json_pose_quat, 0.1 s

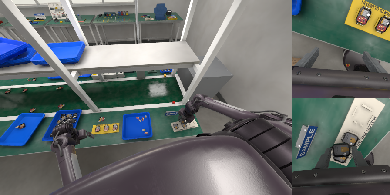R 316 -414 71, 0 0 -100, -93 -37 0, 51. L 420 321 107, 0 0 -100, 0 -100 0, 110. Base. Camera 122 -27 826, 55 -21 -81, -35 -94 0
{"right": {"position": [0.316, -0.414, 0.071], "rotation": [0.000, 0.827, -0.562, -0.002], "gripper": 0.051}, "left": {"position": [0.420, 0.321, 0.107], "rotation": [0.001, -1.000, 0.000, 0.001], "gripper": 0.110}, "base": [0.000, 0.000, 0.000]}

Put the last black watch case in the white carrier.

{"right": {"position": [0.297, -0.466, 0.069], "rotation": [0.000, 0.729, -0.685, -0.003], "gripper": 0.047}, "left": {"rotation": [0.000, -1.000, 0.000, 0.000]}}
